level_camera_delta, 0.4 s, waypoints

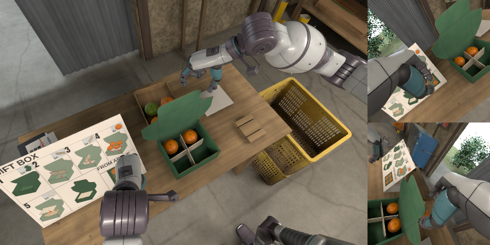R 75 578 472, -11 99 -2, -98 -11 16, 46, tips 22 12 153, 21 104 155, 9 54 93. L -113 669 169, 0 100 1, 35 1 -94, 14, tips 22 -41 153, 30 -75 154, 6 -75 155. Base. Camera 910, 4 87 49, 100 -5 0

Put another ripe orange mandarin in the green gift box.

R432607584486505496501t500500500i500500500m500500500 L500500500500500500501t500500500i500500500m500500501 B500500500
